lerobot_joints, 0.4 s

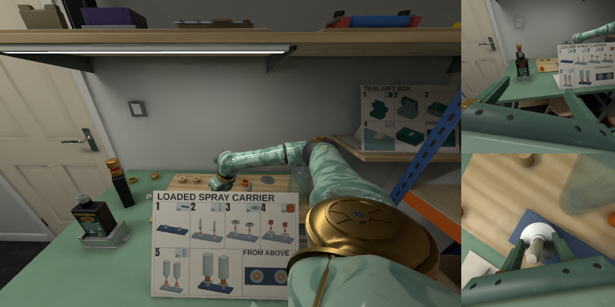R joints 79 79 -89 102 87 -66 59, 489 -467 81, 35 -5 -94, -19 -98 -1, 54. L joints 2 47 20 131 -94 70 -71, 415 231 287, 48 -85 -22, -87 -42 -25, 110. Torso joints 311. Base. Head -54 29. Camera 130 -73 575, 52 -71 -48, -81 -59 0
{"right_j1.pos": 79.3, "right_j2.pos": 79.1, "right_j3.pos": -89.3, "right_j4.pos": 102.3, "right_j5.pos": 87.4, "right_j6.pos": -66.4, "right_j7.pos": 59.0, "right_grip.pos": 49, "left_j1.pos": 2.2, "left_j2.pos": 47.0, "left_j3.pos": 19.8, "left_j4.pos": 131.4, "left_j5.pos": -93.9, "left_j6.pos": 69.9, "left_j7.pos": -71.0, "left_grip.pos": 100, "t1.pos": 311.4, "forward.pos": 0.0, "left.pos": 0.0, "turn_left.pos": 0.0, "pan.pos": -53.6, "tilt.pos": 28.5}

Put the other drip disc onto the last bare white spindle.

{"right_j1.pos": 84.4, "right_j2.pos": 84.0, "right_j3.pos": -84.6, "right_j4.pos": 107.9, "right_j5.pos": 96.2, "right_j6.pos": -76.9, "right_j7.pos": 60.1, "right_grip.pos": 49, "left_j1.pos": 2.2, "left_j2.pos": 47.0, "left_j3.pos": 19.8, "left_j4.pos": 131.4, "left_j5.pos": -93.9, "left_j6.pos": 69.9, "left_j7.pos": -71.0, "left_grip.pos": 100, "t1.pos": 311.5, "forward.pos": 0.0, "left.pos": 0.0, "turn_left.pos": 0.0, "pan.pos": -53.7, "tilt.pos": 28.5}
